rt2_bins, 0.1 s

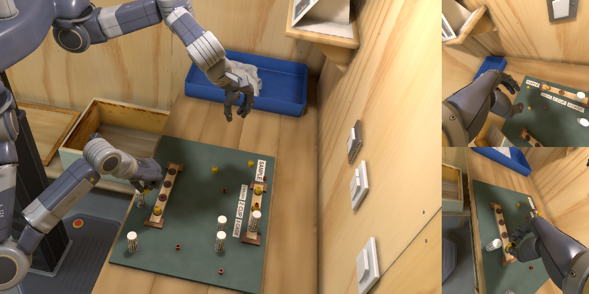R 372 -74 127, -1 0 -100, 65 76 -1, 8, tips 15 34 124, 24 56 126, 7 59 125, -10 41 57, -21 41 51. L 586 68 333, 1 -9 -100, -63 -78 6, 28, tips 15 -25 124, 24 -68 125, 6 -69 125, -10 -40 66, -22 -39 60. Base. Camera 624 -722 996, -6 70 -71, 98 18 10

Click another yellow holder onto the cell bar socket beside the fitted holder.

0 129 130 128 128 128 131 255 128 128 128 128 128 128 128 128 128 128 129 128 128 128 128 128 128 128 128 128 128 180 128 128 128 128 128 128 128 128 128 128 128 128 128 128 128 128 128 128
